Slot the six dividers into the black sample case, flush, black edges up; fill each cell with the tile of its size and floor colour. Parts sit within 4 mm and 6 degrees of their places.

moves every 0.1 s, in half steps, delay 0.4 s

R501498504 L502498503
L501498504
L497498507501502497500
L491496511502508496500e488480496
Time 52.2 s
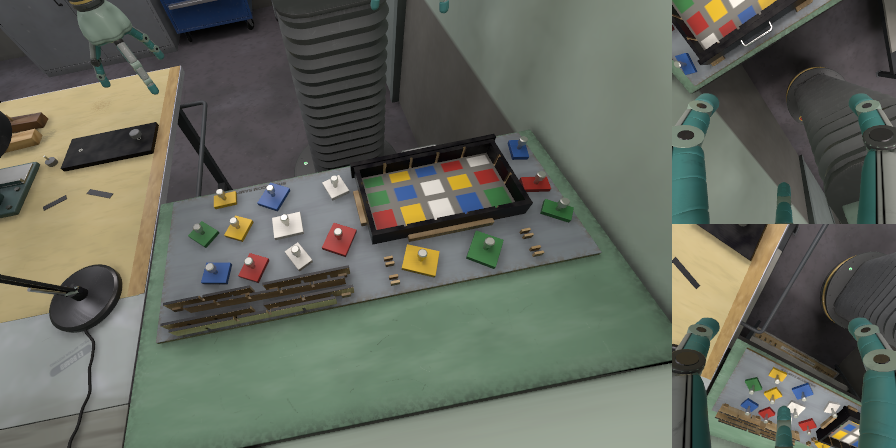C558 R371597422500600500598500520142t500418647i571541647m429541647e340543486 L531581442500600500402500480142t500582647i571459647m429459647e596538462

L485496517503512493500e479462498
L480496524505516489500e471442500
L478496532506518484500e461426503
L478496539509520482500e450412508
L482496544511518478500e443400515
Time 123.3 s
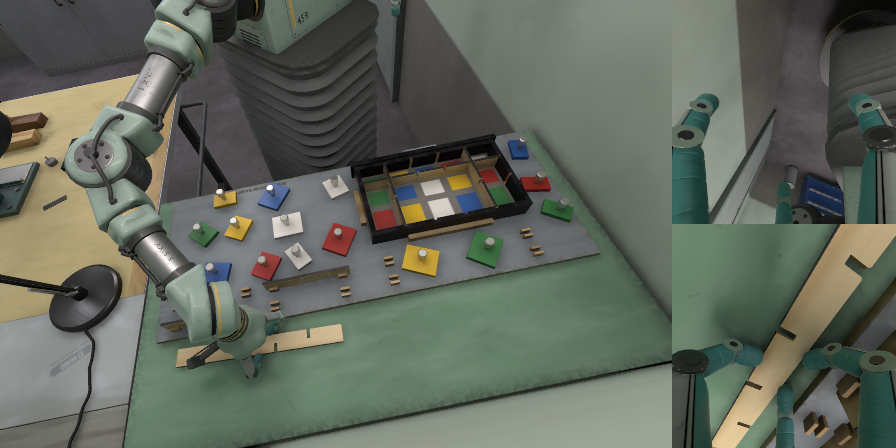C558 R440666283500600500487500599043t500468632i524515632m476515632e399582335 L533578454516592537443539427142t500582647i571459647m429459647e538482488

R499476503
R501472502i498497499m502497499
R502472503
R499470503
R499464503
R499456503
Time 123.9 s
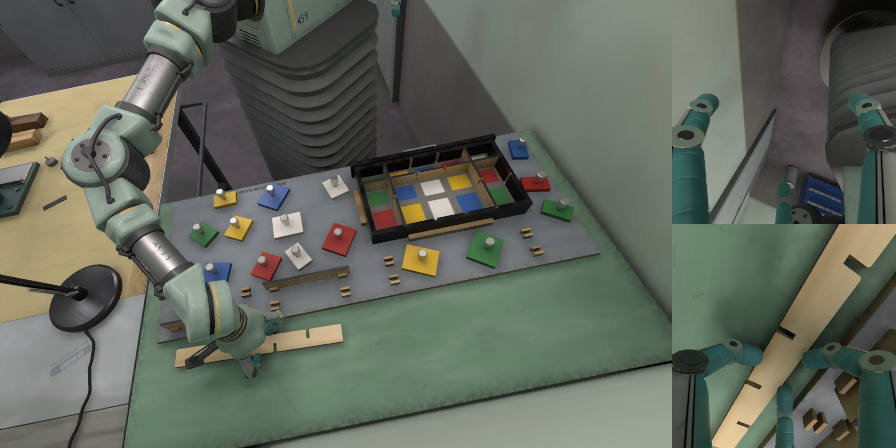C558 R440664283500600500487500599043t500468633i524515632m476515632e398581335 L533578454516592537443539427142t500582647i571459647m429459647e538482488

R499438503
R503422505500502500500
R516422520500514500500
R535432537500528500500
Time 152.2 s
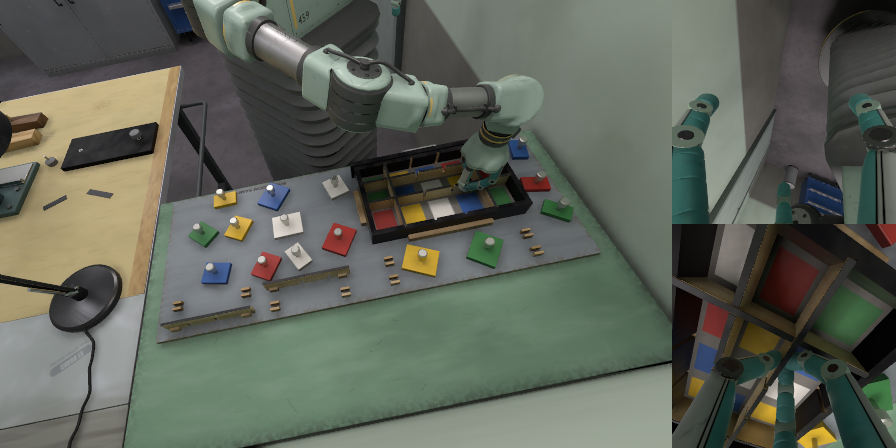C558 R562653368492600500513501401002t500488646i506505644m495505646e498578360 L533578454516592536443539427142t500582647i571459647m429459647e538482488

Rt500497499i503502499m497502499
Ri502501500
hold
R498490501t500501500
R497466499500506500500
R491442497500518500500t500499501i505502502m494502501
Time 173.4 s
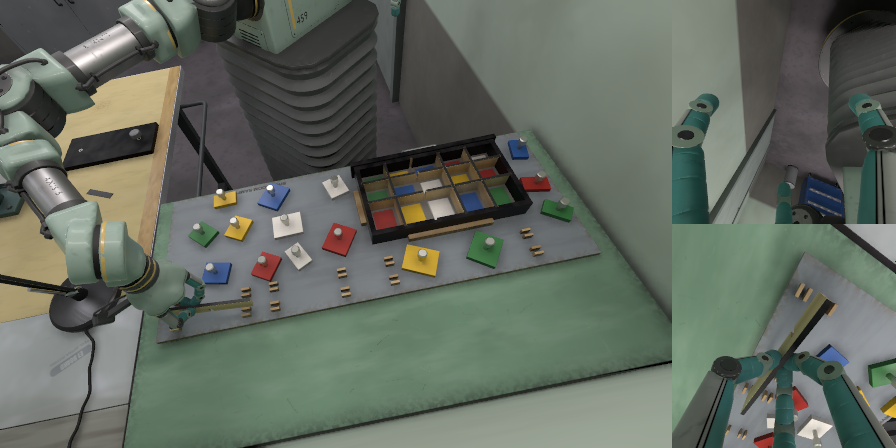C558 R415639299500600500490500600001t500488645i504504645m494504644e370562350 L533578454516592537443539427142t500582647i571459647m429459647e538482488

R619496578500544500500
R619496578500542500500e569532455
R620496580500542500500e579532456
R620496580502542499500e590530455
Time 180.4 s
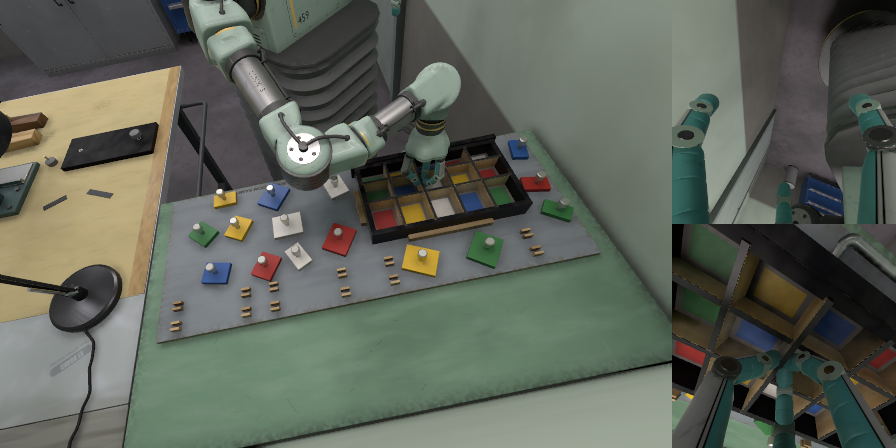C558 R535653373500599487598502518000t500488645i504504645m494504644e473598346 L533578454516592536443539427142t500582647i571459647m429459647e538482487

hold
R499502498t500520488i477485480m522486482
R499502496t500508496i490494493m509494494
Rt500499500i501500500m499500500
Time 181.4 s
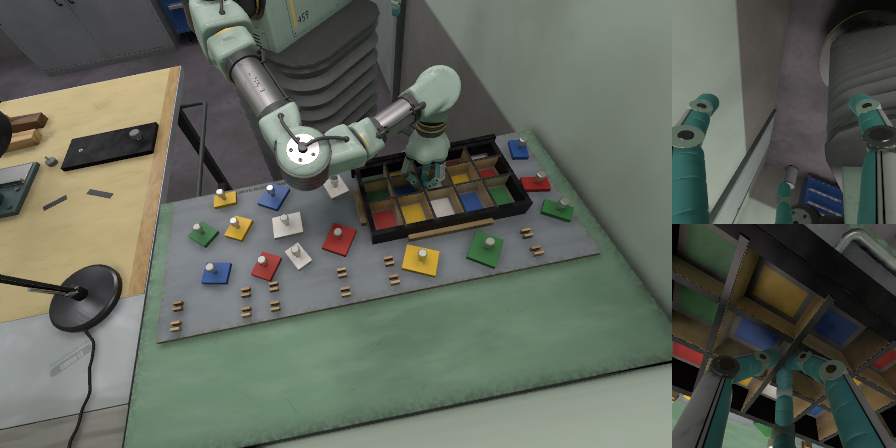C558 R535652372500599488598502518007t500485646i506506646m492506645e473597346 L533578454516592537443539427142t500582647i571459647m429459647e538482487

R385472431506490501500m491504502
R379490426506490501500i505502501m495502501
R376496425507490503500
R379498426506490501500t500499500m498501500
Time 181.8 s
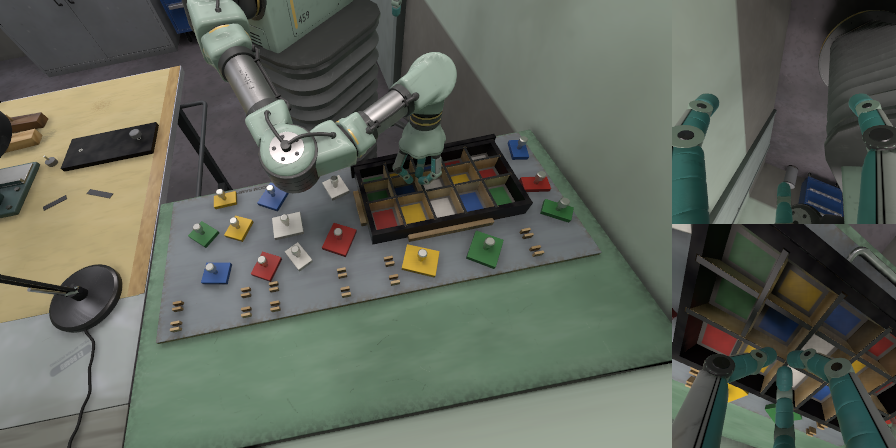C558 R526642366501600491598501521022t500479646i515510646m485509645e464591339 L533578454516592536443539427142t500582647i571459647m429459647e538482487

R377498427507490503500i501500500
R382502428506490501500
R389508433506492501500
R412518446506492501500
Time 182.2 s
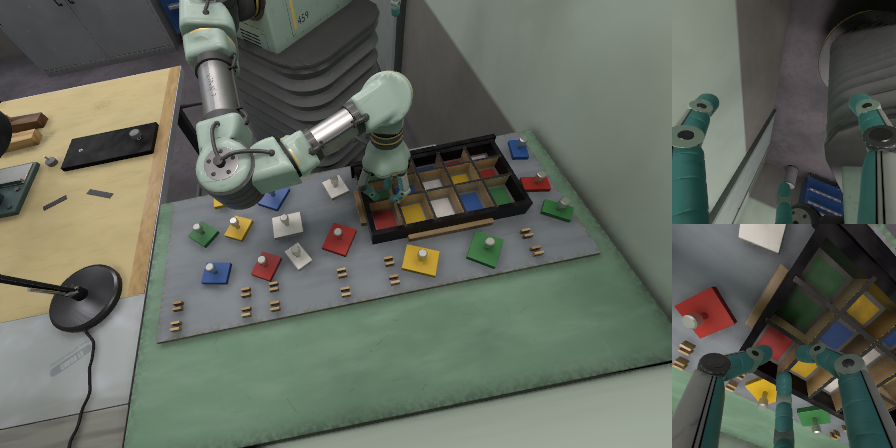C558 R506641354501600495596501527029t500477646i519512647m481511646e440589332 L533578454516592537443539427142t500582647i571459647m429459647e538482487

R438526463506494501500
R468522481
hold
R496502501500498500500
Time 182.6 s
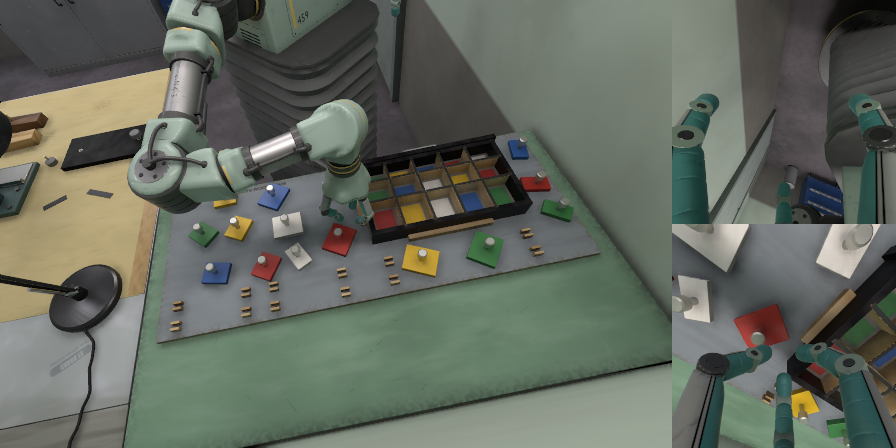C558 R487643342501600498595500532031t500476646i520512647m480512646e418586331 L533578454516592537443539427142t500582647i571459647m429459647e538482487

hold
hold
hold
R499510503
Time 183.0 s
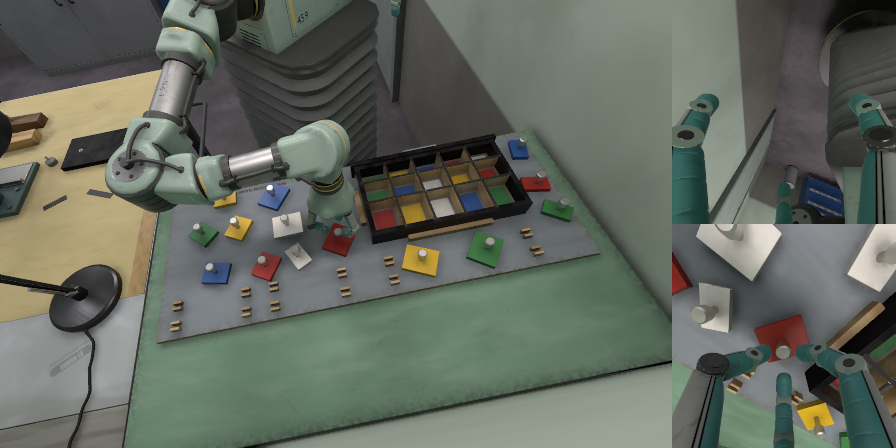C558 R483646340500600500594500534031t500476646i520512647m480512646e413586332 L533578454516592537443539427142t500582647i571459647m429459647e538482487

R501522502
R501532502
R499530503t500504500i496498500m503498500
R499522503i496497500m504498500
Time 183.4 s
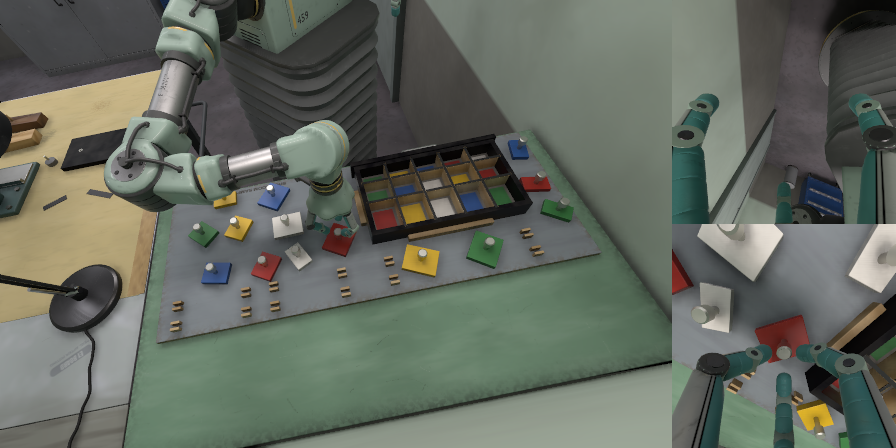C558 R483646340501600500594499534031t500476646i520512647m480512646e413586332 L533578454516592537443539427142t500582647i571459647m429459647e538482487

R499514503t500504500i496497500
R499506503t500504500i495497500m504498500
Rt500504500i495498500m504498500
Rt500504500i495497500m504498500
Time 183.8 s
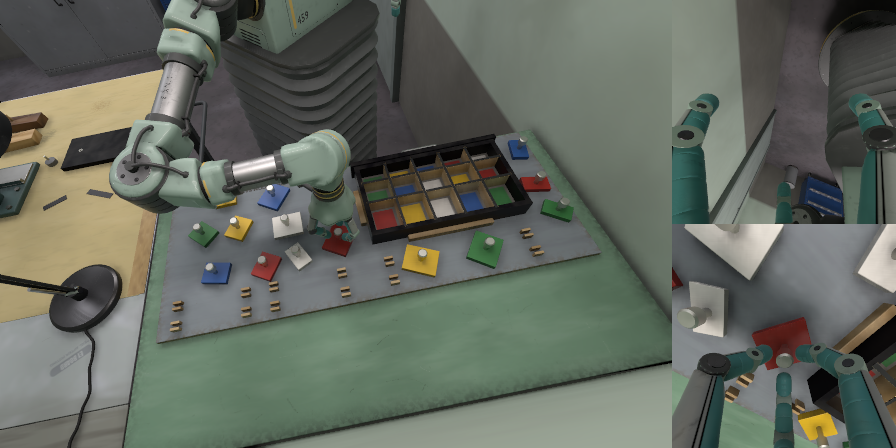C558 R483651340500600500594500534026t500479646i518510647m482511646e413589333 L533578454516592537443539427142t500582647i571459647m429459647e538482487

Rt500504500i499500499m499500500
Rt500502499i496498498m503498498
R499494503t500506497i490494495m510494495
R499476503t500510494i484490491m516491491
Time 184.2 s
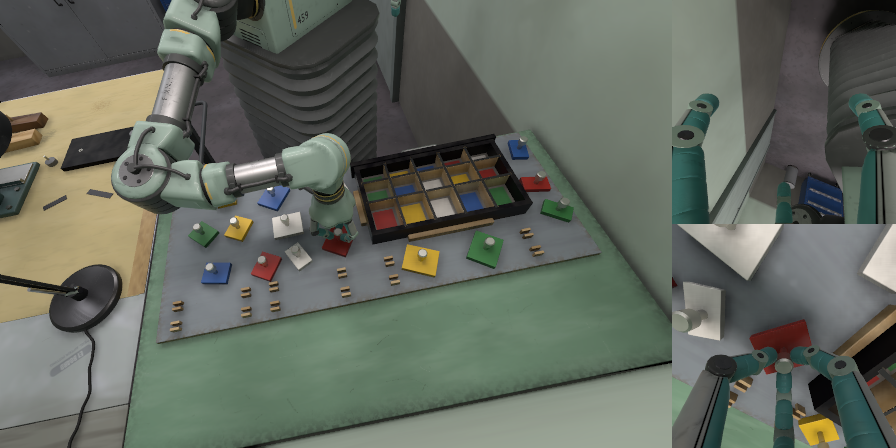C558 R483652340500600500594500534017t500484647i514508647m485509647e413590333 L533578454516592537443539427142t500582647i571459647m429459647e538482487

R502452503t500512494i483490490m517491491
R506426505498494501500
R513412508498486501500
R536422517500474500500
R561446526500464500500
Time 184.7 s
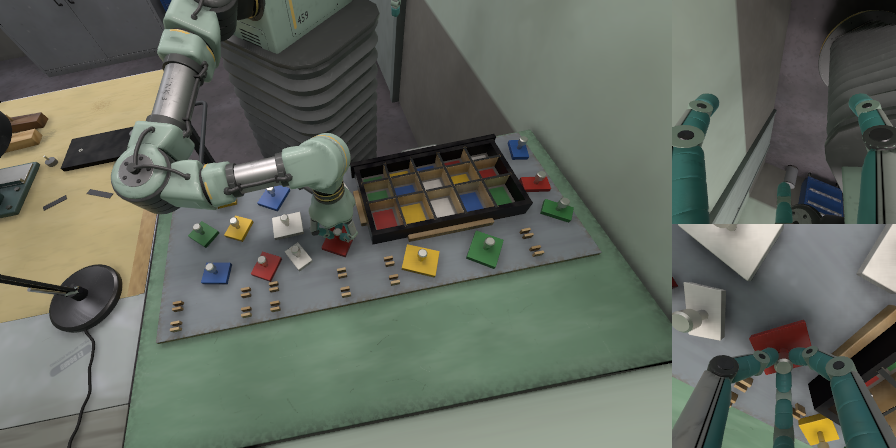C558 R483651340500600500594500534015t500485646i513507646m486508646e413588333 L533578454516592537443539427142t500582647i571459647m429459647e538482487

R581470534501458502500
R591484537501456502500
R592494539500454500500
R589500538500454500500
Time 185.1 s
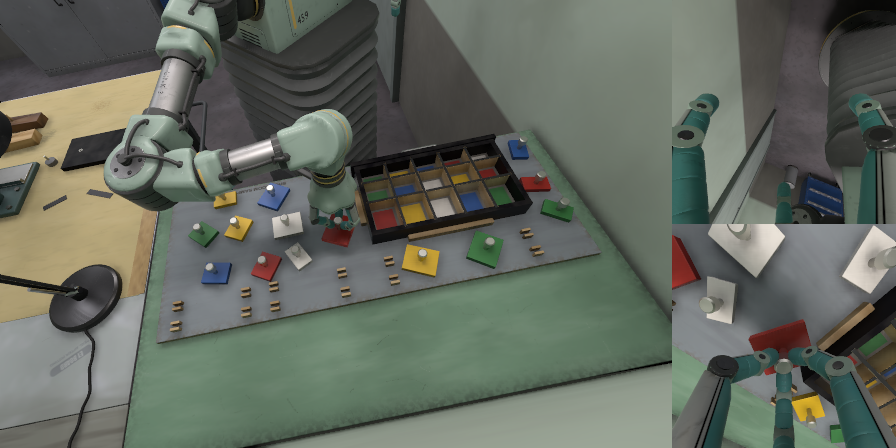C558 R486638341500600500590500543014t500485646i513507646m486508646e419583331 L533578454516592537443539427142t500582647i571459647m429459647e538482487

R574506534499458498500
R557508526499462498500
R533508516499474498500
hold
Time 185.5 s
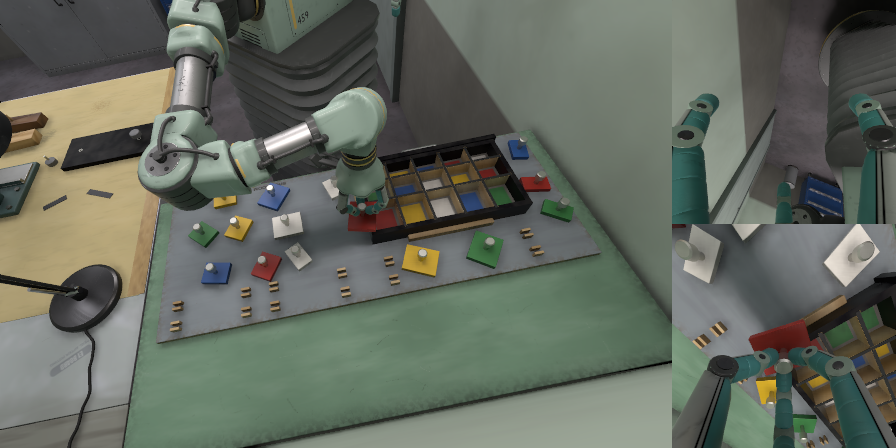C558 R501636346500600500576500565014t500485646i513507646m486508646e435583330 L533578454516592537443539427142t500582647i571459647m429459647e538482487

hold
hold
R499496503
hold
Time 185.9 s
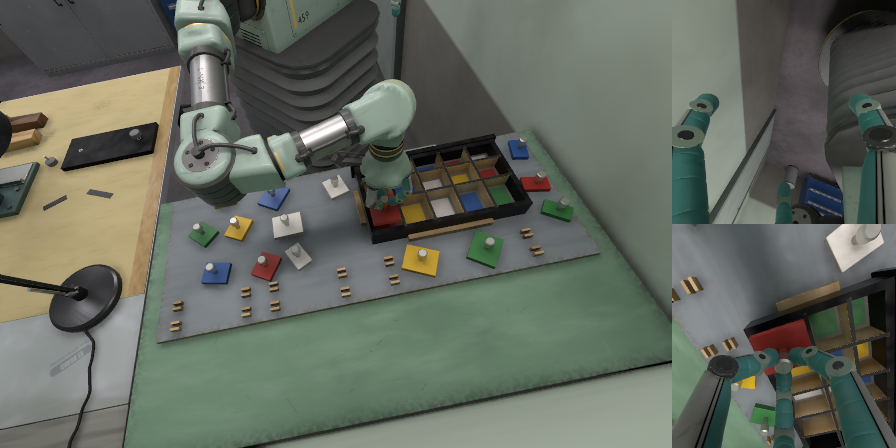C558 R510638350500600500562500579014t500485646i513507646m486508646e443583331 L533578454516592537443539427142t500582647i571459647m429459647e538482487

hold
hold
R501496504
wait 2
R499498503501502502500
R499504503503502501500
R498508501506502501500
R498512501i483492490m515491491
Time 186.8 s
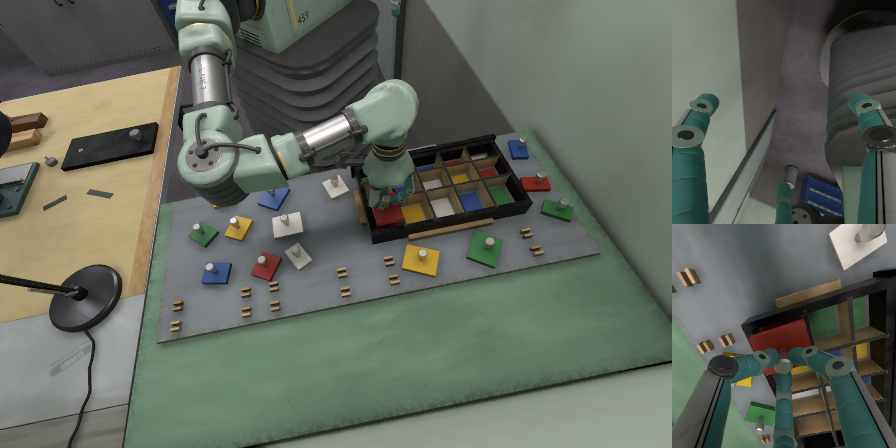C558 R511638350500600500561500579014t500485646i513507646m486508646e443583331 L533578454516592537443539427142t500582647i571459647m429459647e538482487

R498512501
R499512503
R499512503
R499512503
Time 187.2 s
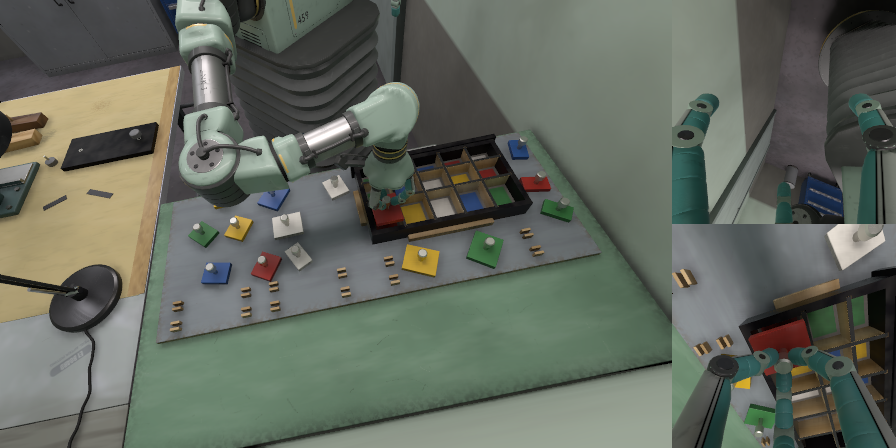C558 R511639350500600502562498578014t500485646i513507646m486508646e443584331 L533578454516592537443539427142t500582647i571459647m429459647e538482487

R499512503
R499512503
R499512503
R499512503
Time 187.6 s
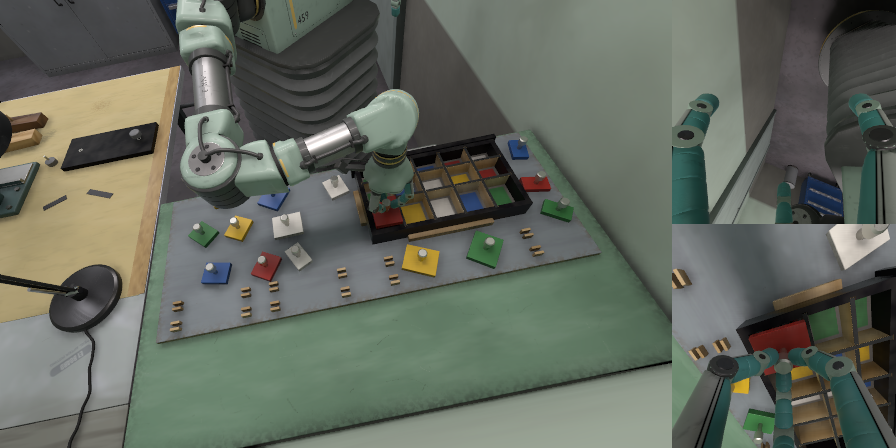C558 R511642350500600503562498578014t500485646i512507646m486508646e443586332 L533578454516592537443539427142t500582647i571459647m429459647e538482487

R499510503
R499510503
R499510503
R499512503
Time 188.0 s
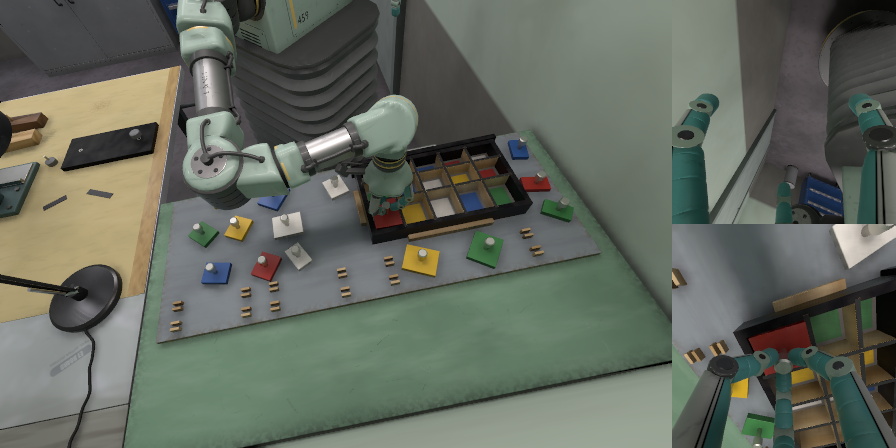C558 R511645350500600503562498578014t500485646i512507646m486508646e443587332 L533578454516592537443539427142t500582647i571459647m429459647e538482487

R499512503
R499512503
R499512503
R499512503
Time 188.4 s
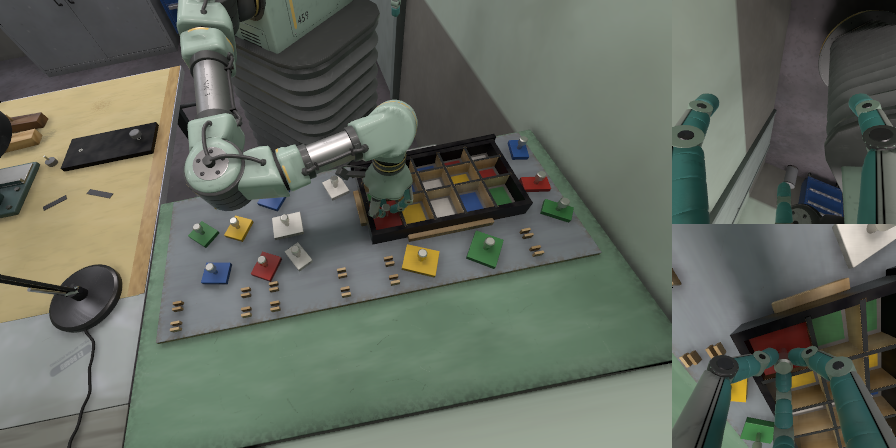C558 R511647350500600503562498578014t500485646i512507646m486508646e443589332 L533578454516592537443539427142t500582647i571459647m429459647e538482487

R499510503
hold
hold
R499498503
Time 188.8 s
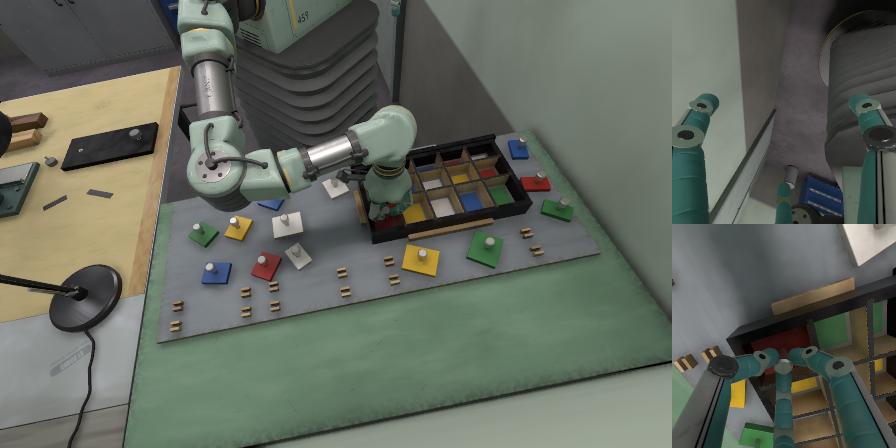C558 R511650350500600503562498578014t500485646i512507646m486508646e443590333 L533578454516592537443539427142t500582647i571459647m429459647e538482487

hold
hold
Rt500509496i489494494m511494495
Rt500502499i497498499m503498499
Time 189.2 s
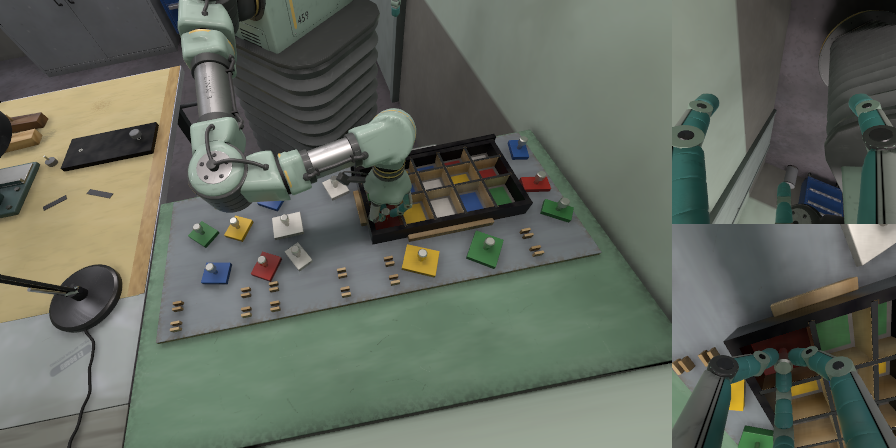C558 R511651350500600503562498578014t500485646i512507646m486508646e443591333 L533578454516592537443539427142t500582647i571459647m429459647e538482487

Rt500499500i501500500m499500500
Rt500498500i502501500m498501500
Rt500497500i503502500m497502500
Rt500497500
Ri503502500
Rt500498500i503502500
R498492501
R496472501
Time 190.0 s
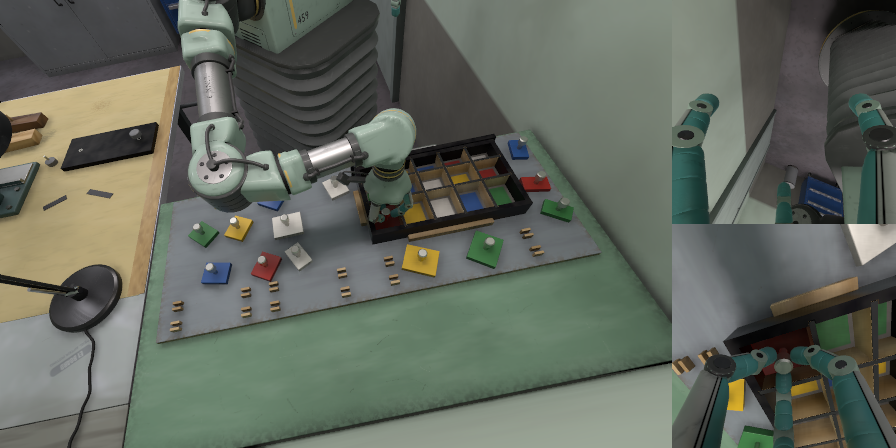C558 R511651350500600503562498578022t500481646i516509647m483510646e443591333 L533578454516592537443539427142t500582647i571459647m429459647e538482487

R486452497498496501500t500497500i502501500m498502500
R455448485497492499500
R424456470497488499500
R396472462500486500500
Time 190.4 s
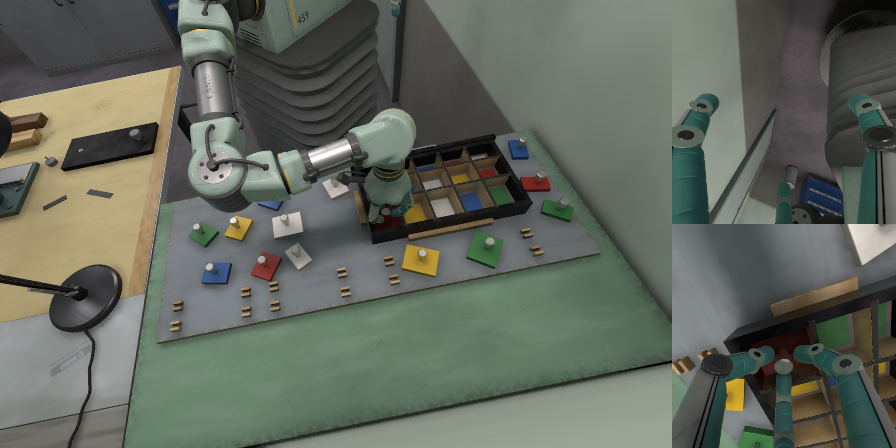C558 R511650350500600503562498578026t500479646i518511647m482510647e442590333 L533578454516592537443539427142t500582647i571459647m429459647e538482487

R386484457500484500500m499500500
R382492455500484500500
R382496455498484501500
R383496457498484501500
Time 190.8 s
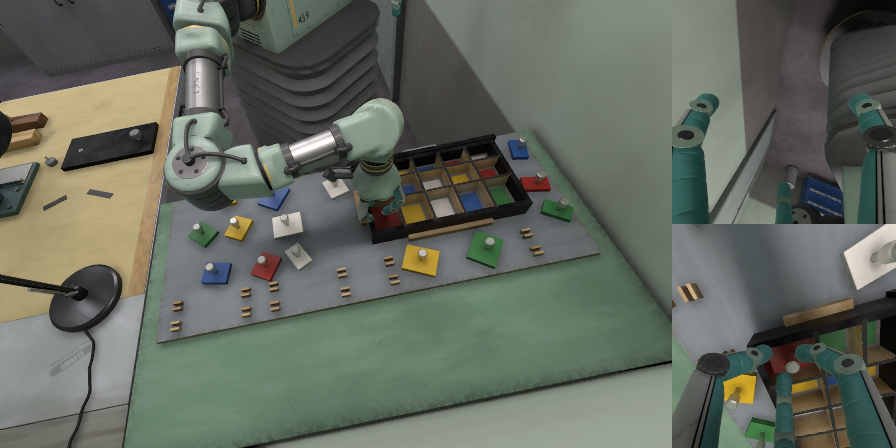C558 R501643346500600501557499582030t500477646i520511647m480512647e432585330 L533578454516592537443539427142t500582647i571459647m429459647e538482487

R383498457498484501500
R387500459497484499500
R395504463498484501500
R416510470498486501500
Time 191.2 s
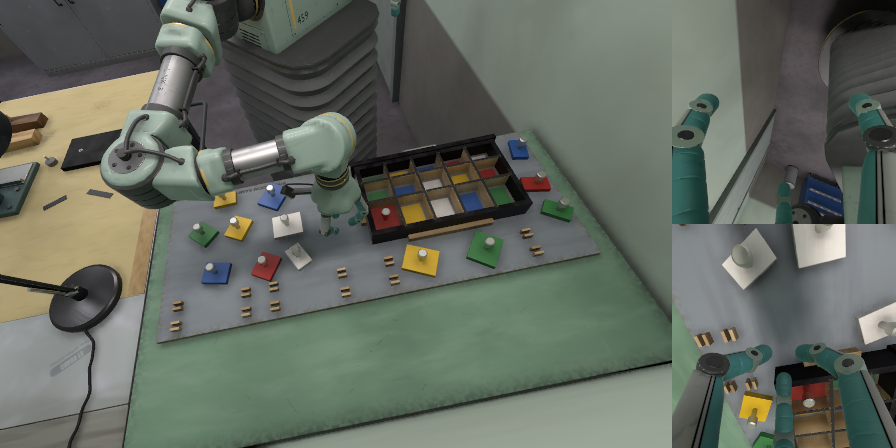C558 R481642338500600501549499587031t500477646i520511647m480512647e411580331 L533578454516592537443539427142t500582647i571459647m429459647e538482487

R441512478500488500500
R468510488
hold
hold
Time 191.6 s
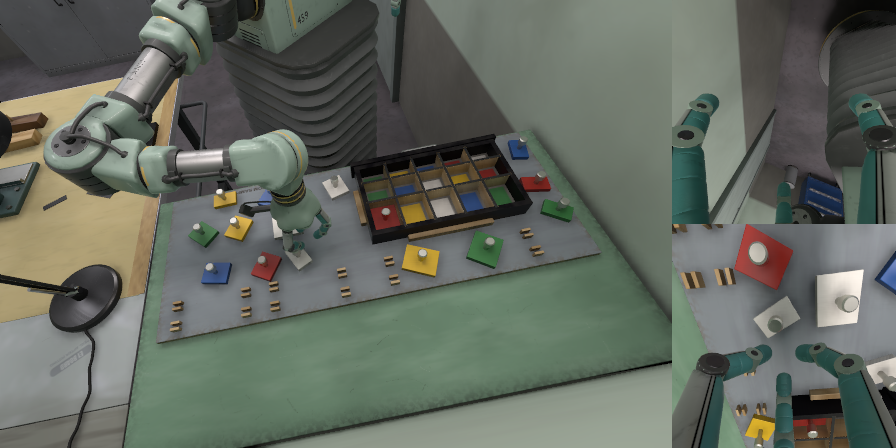C558 R463643332500600500541500591031t500477646i520511647m480512647e393575336 L533578454516592537443539427142t500582647i571459647m429459647e538482487

hold
hold
R499512503
R498524501497500499500
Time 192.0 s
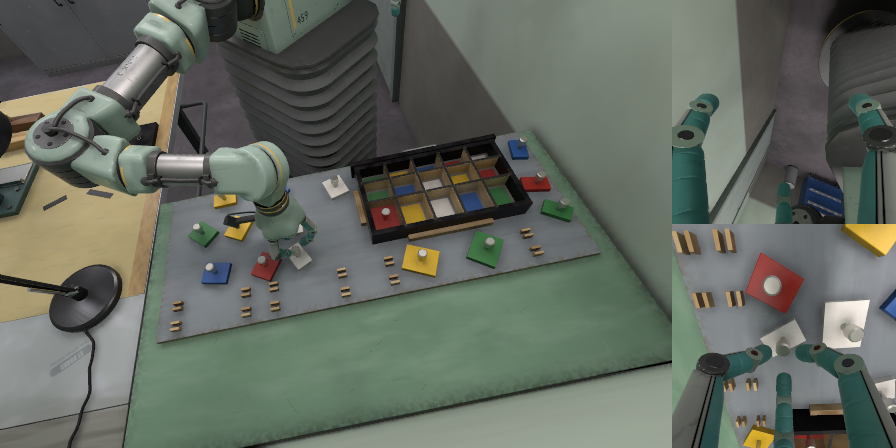C558 R459645330500600500538500592031t500477646i520511647m480512647e390574338 L533578454516592537443539427142t500582647i571459647m429459647e538482487

R498534501
R499532503t500503500i496498500m504498500
R499524503500500500500t500504500i495497500
R501514502i495497500m504498500
Rt500504501i495497500m504497500
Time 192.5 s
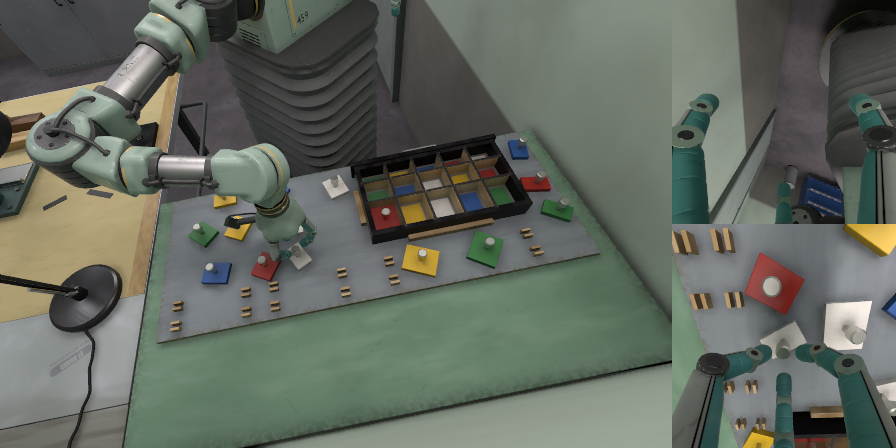C558 R459647330500600500538500592031t500477646i520511647m480512647e390575338 L533578454516592537443539427142t500582647i571459647m429459647e538482487

Rt500504501i495497500m504497500
R499498503t500505500i495497500m504497500
Rt500506499i499500499m501500499
Rt500505498i493496496m507497497
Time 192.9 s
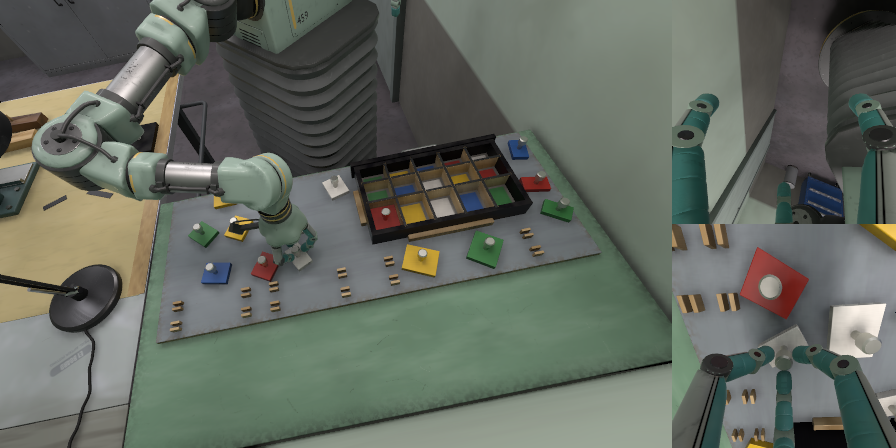C558 R459652330500600500538500592022t500480646i515509647m483510647e391577338 L533578454516592537443539427142t500582647i571459647m429459647e538482487

R499494503t500509495i486492492m513493493
R499472503t500513493i481489488m518489489
R503444505500498500500i482489489m517490490
R518418512500492500500t500512494i483490489
R539410524500486500500i483490490e530480484
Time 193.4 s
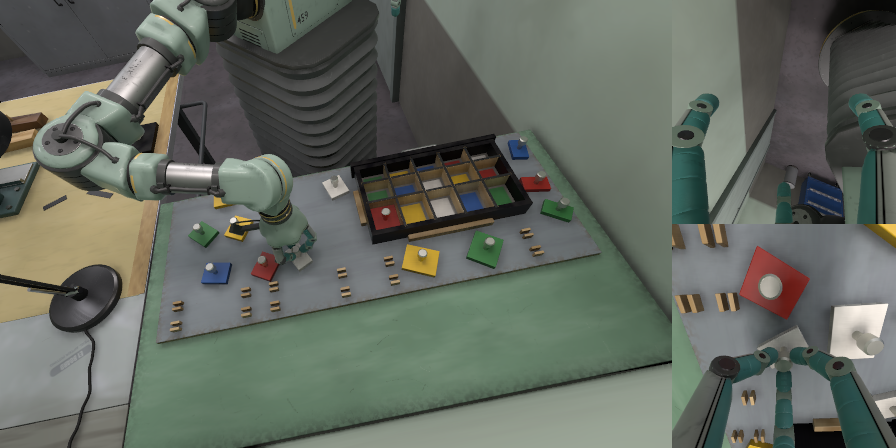C558 R459652330500600500538500592016t500484647i513508647m485509647e391577338 L533578454516592537443539427142t500582647i571459647m429459647e538482487

R571428543500478500500
R600456560500472500500
R618480569501468502500
R625492572500468500500
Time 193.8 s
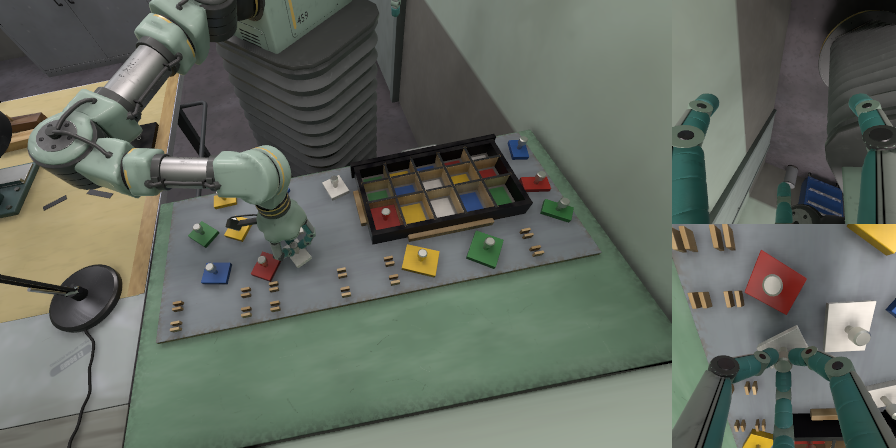C558 R460643330500600500536500593014t500485646i512507647m486507646e392574337 L533578454516592537443539427142t500582647i571459647m429459647e538482487

R626496574500468500500
R626496574500468500500
R627496575500468500500
R627496575499468498500
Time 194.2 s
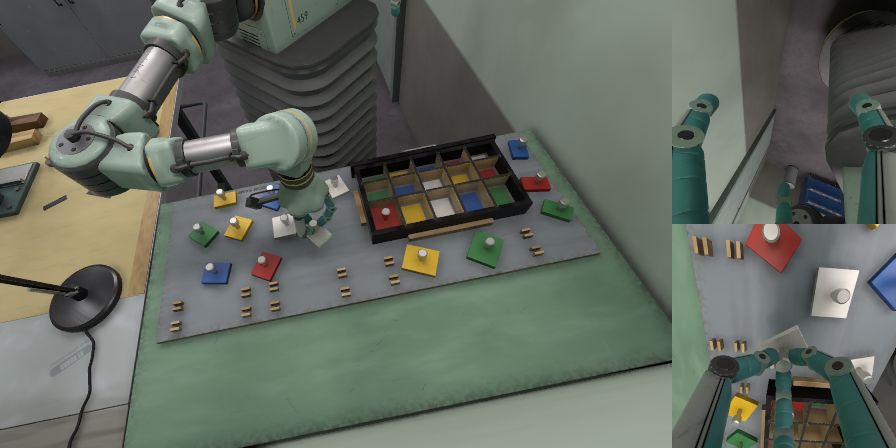C558 R477636339500600500521500598014t500485646i512507647m486507646e410576331 L533578454516592537443539427142t500582647i571459647m429459647e538482487

R627498575499468498500
R626498574499468498500
R626498574500466500500
R626496574500466500500
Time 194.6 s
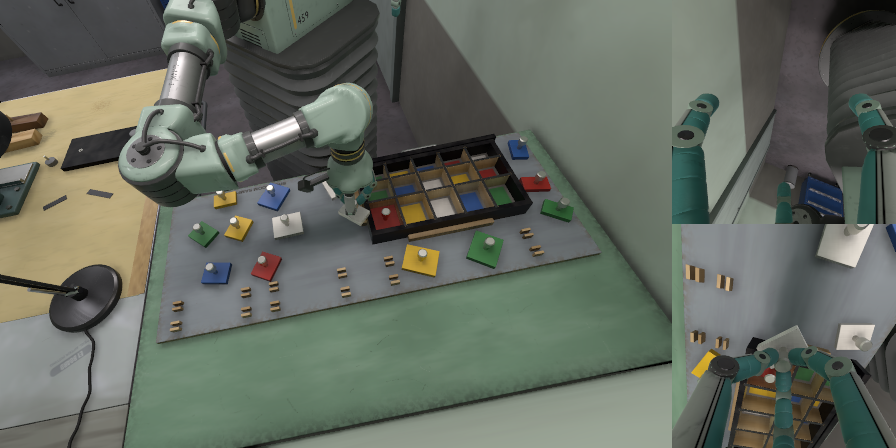C558 R498636351499600500502500600014t500485646i512507647m486507646e435579329 L533578454516592537443539427142t500582647i571459647m429459647e538482487

R627496575500468500500
R625496576499468498500i483491490m518492490
R624496575499468498500
R626498574499468498500
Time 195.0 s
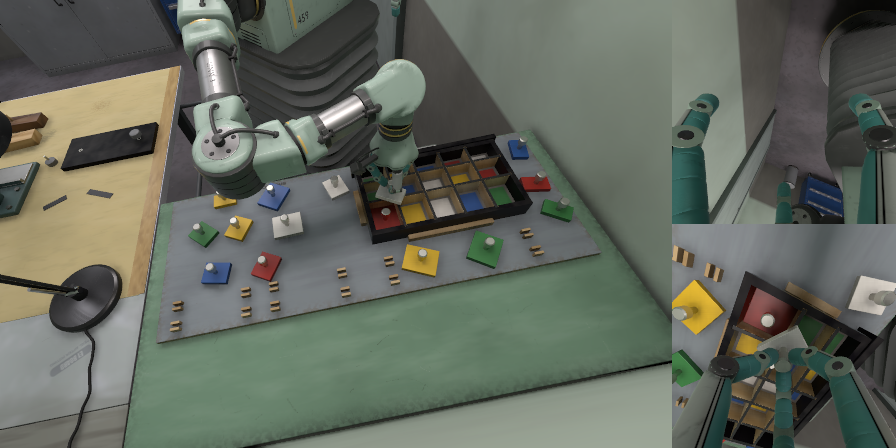C558 R520636363499600500483500599014t500485646i512507647m486507646e459579334 L533578454516592537443539427142t500582647i571459647m429459647e538482487

R625498572499468498500
R625498572501468497500
R622498571501468497500
R615498569499468498500
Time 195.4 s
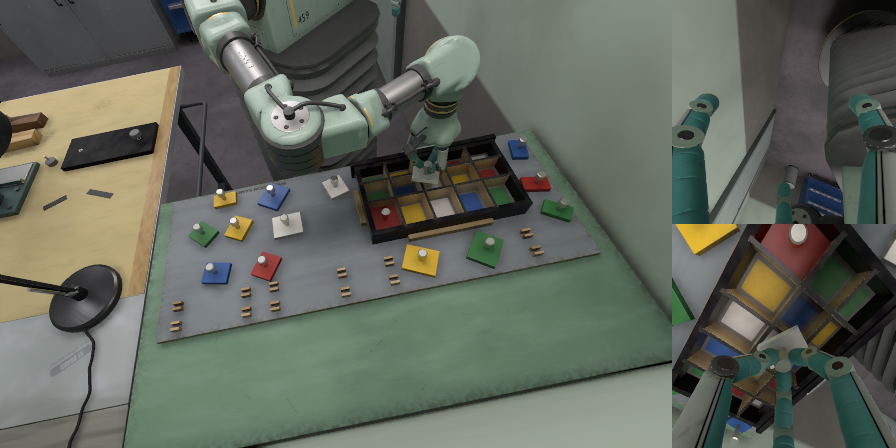C558 R541636375499600500465500594014t500485646i512507647m486508646e481578345 L533578454516592537443539427142t500582647i571459647m429459647e538482487

R596502558499468498500
R571506543499472498500
R541506525501480497500
hold
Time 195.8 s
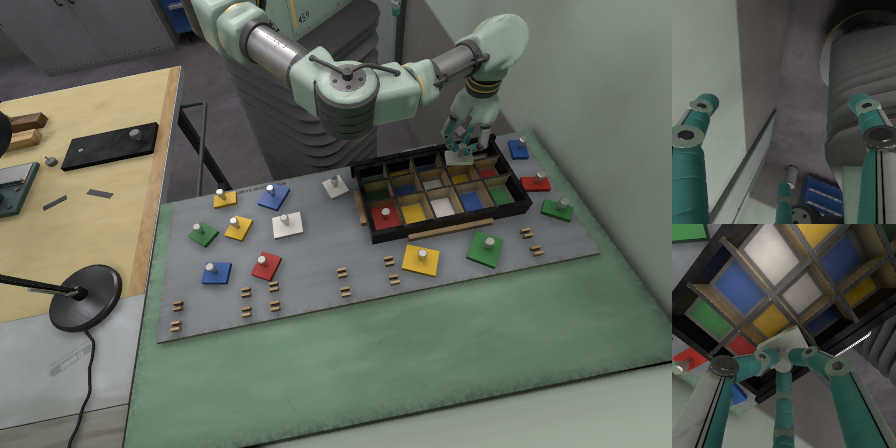C558 R563637386499600500448500585014t500485646i512507647m486508646e500575362 L533578454516592537443539427142t500582647i571459647m429459647e538482487

hold
hold
hold
hold
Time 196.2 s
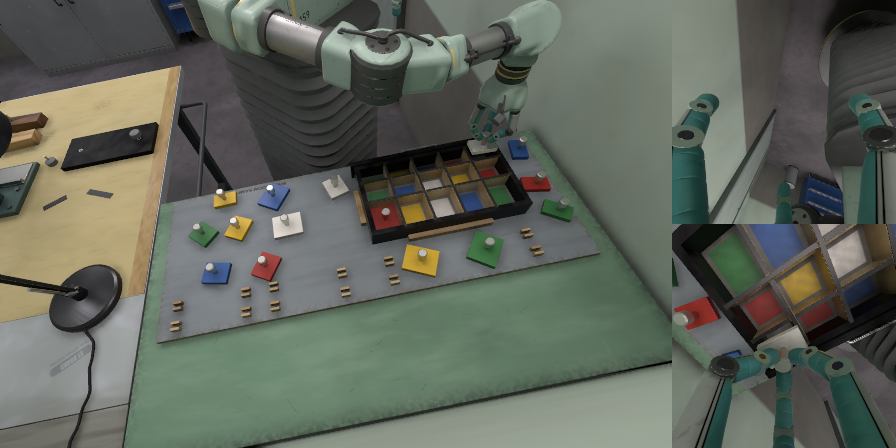C558 R575638393499600500436500577014t500485646i512507647m486508646e508574372 L534578455516592536443539427142t500582647i571459647m429459647e538482487

hold
hold
R494498499
hold
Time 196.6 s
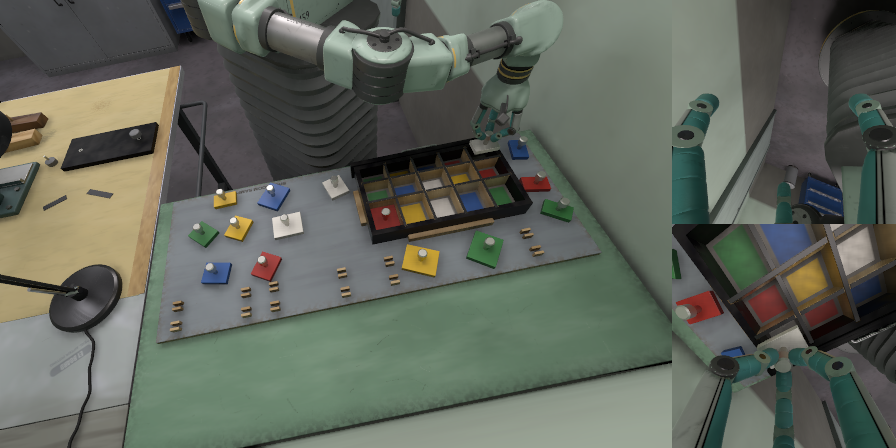C558 R575638393500600500435500576014t500485646i512507647m486508646e508575372 L534578454516592536443539427142t500582647i571459647m429459647e538482487

hold
hold
R497496499
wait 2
R497498499
R496502498501498502500
R496508498501496502500
R494510499
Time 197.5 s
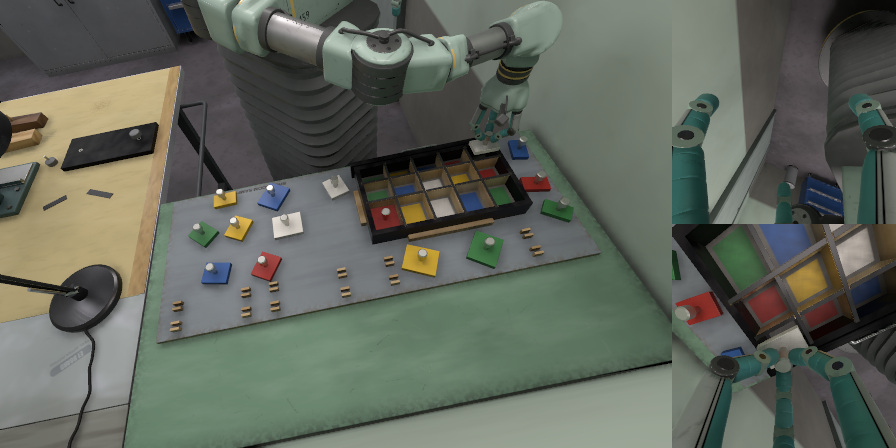C558 R575638393500600500435500576014t500485646i512507647m486508646e507575372 L534578454516592536443539427142t500582647i571459647m429459647e538482487

R496512501
R496512501
R497512499
R497510499
R497510499
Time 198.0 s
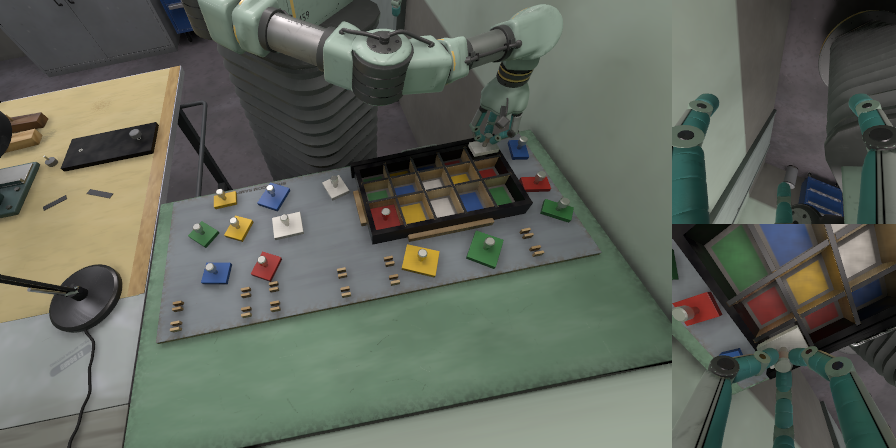C558 R575640393499600500434499575014t500485646i512507647m486508646e507576372 L534578454516592536443539427142t500582647i571459647m429459647e538482487

R497512499
R496512501
R496512501
R496512501
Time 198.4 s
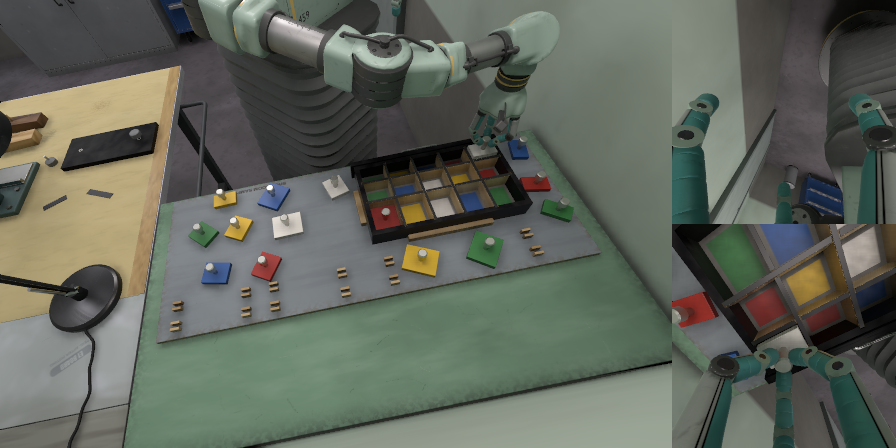C558 R575642393499600500434499575014t500485646i512507647m486508646e507577372 L533578454516592536443539427142t500582647i571459647m429459647e538482487

R497512499
R498512501
R498512501
R496512501i482492490m518492490
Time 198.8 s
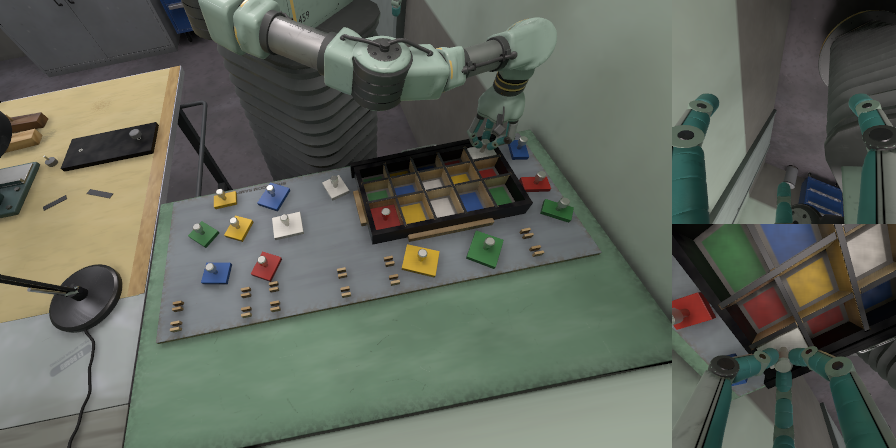C558 R574644393499600500434499575014t500485646i512507647m486508646e507579373 L534578454516592536443539427142t500582647i571459647m429459647e538482487

R496512501
R496510501
R497508499
hold
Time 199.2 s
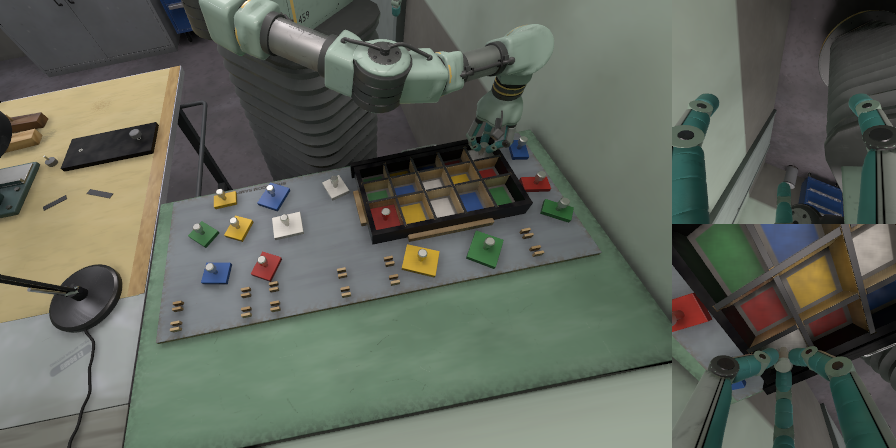C558 R575647393499600500434499575014t500485646i512507647m486508646e507580373 L534578454516592536443539427142t500582647i571459647m429459647e538482487

hold
R497498502
hold
hold
